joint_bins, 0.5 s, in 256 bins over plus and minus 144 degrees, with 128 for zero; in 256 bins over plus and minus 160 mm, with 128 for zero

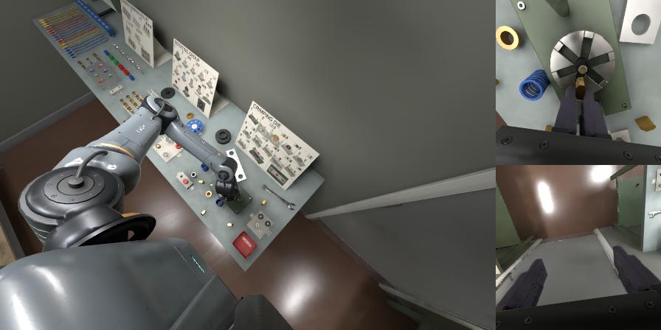R joints 4 137 -4 108 -73 44 112, 355 -504 611, 0 0 -100, 0 100 0, 94. L joints 52 47 -108 112 -52 -40 24, 251 215 81, 0 0 -100, 86 -51 0, 11. Torso joints 683. Base. Head 45 69. Camera 200 39 930, 26 26 -93, 71 -71 0

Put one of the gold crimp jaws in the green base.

128 128 128 128 128 128 128 255 126 127 128 125 131 128 126 0 128 128 128 128 128 128
